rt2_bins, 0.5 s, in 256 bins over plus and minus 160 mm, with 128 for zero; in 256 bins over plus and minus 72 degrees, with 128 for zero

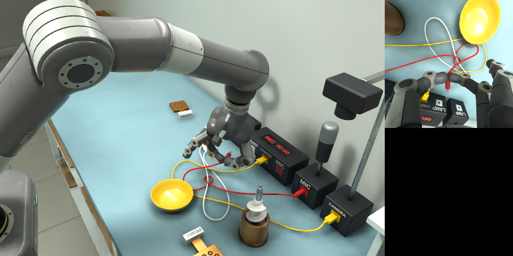R 636 62 86, -8 10 -99, -61 78 13, 0, tips 0 -15 158, 30 94 176, 0 8 161, -30 95 176. Base. Camera 317 -575 689, 28 77 -57, 94 -34 0

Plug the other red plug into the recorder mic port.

0 184 89 103 127 131 92 255 128 128 128 128 128 128 128 128 128 128 128 128 128 128 128
